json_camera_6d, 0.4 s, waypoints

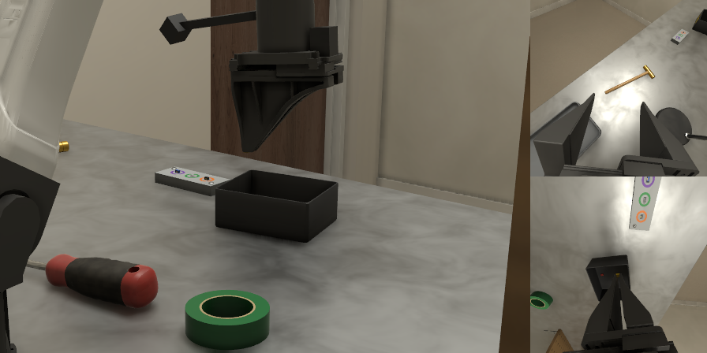R -16 -37 901, 4 98 20, 37 -20 91, 5. L -420 -169 1182, 75 62 24, -2 39 -92, 75. Camera 291, 2 -96 -28
{"right": {"position": [-0.016, -0.037, 0.901], "rotation": [-0.929, -0.035, 0.367, 0.367, -0.200, 0.909], "gripper": 0.005}, "left": {"position": [-0.420, -0.169, 1.182], "rotation": [0.661, -0.686, -0.303, -0.022, 0.387, -0.922], "gripper": 0.075}}

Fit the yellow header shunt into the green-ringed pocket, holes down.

{"right": {"position": [-0.033, -0.046, 0.921], "rotation": [-0.978, 0.113, -0.173, -0.195, -0.228, 0.954], "gripper": 0.000}, "left": {"position": [-0.420, -0.169, 1.182], "rotation": [0.661, -0.686, -0.303, -0.022, 0.386, -0.922], "gripper": 0.075}}
